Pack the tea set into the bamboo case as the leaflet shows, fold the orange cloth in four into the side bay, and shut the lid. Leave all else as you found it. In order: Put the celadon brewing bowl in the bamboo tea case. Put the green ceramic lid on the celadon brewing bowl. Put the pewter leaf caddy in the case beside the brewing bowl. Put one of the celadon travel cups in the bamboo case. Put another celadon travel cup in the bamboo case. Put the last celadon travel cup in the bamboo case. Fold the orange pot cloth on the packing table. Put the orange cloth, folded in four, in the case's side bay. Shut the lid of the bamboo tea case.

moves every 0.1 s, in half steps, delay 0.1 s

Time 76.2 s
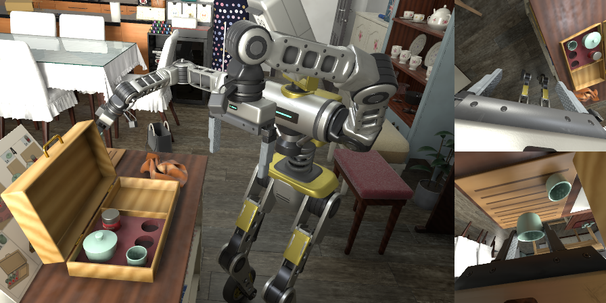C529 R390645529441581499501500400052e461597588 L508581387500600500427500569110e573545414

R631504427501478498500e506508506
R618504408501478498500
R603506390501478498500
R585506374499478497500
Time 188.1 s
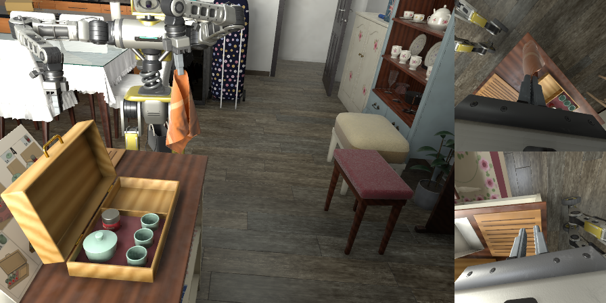C529 R341638563500599490493510599016e292571620 L464585541509599505550500413003e508543589

hold
hold
hold
hold
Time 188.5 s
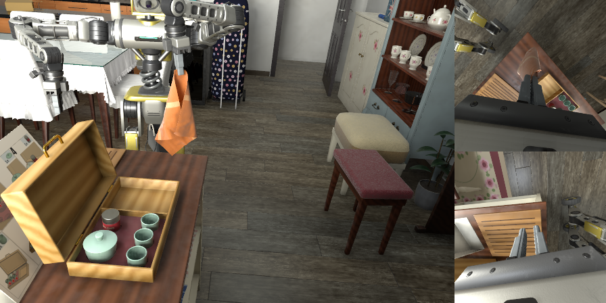C529 R341638563500599490493510599016e292571620 L464585541509599505550500413003e508544589

hold
hold
hold
hold
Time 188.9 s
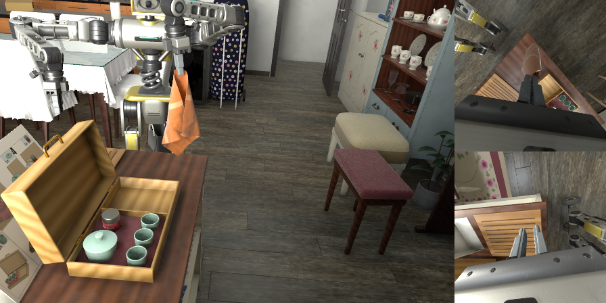C529 R341638563500599490493510599016e292571620 L464585541509599505550500413003e508544589

hold
hold
hold
hold
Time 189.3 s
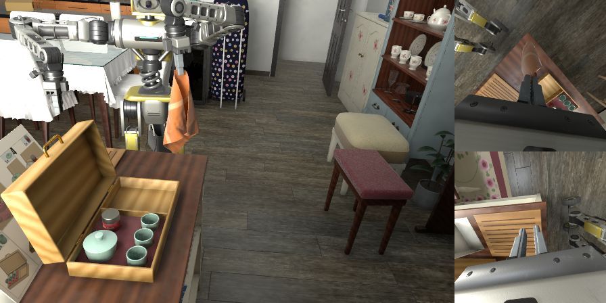C529 R341638563500599490493510599016e292571620 L464585541509599505550500413003e508544589

hold
hold
hold
L503500496498470502500
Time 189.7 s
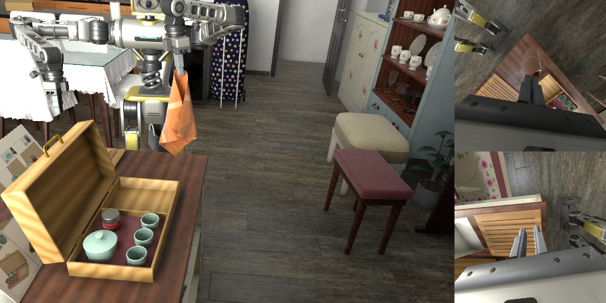C529 R341638563500599490493510599016e292571620 L464585541509599505550500413003e508544589

L503500494495440503500
L505500495495428503500
L503500496495426503500
L503500494493424503500
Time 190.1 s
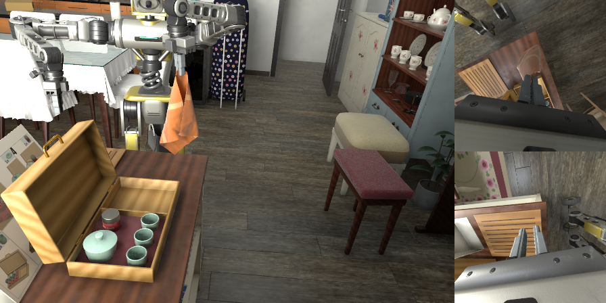C529 R341638563500599490493510599016e292571620 L465585540505600505581499441003e509543590

L505500495493424503500
L505500495493424503500e507488509
L503500494496424501500
L503498494494424499500
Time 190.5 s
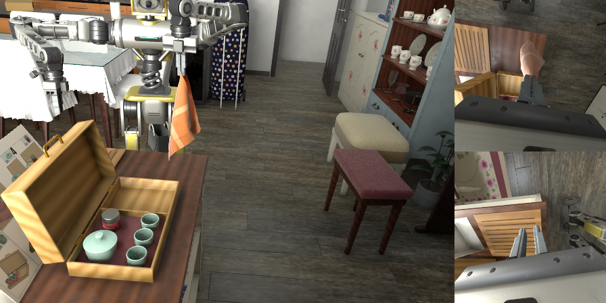C529 R342638563500599490493510599016e292571620 L466585539501600502600499494003e511542592

L503500494494424499500
L505500495494424499500
L505500495494424499500
L503500494494424497500e493482507
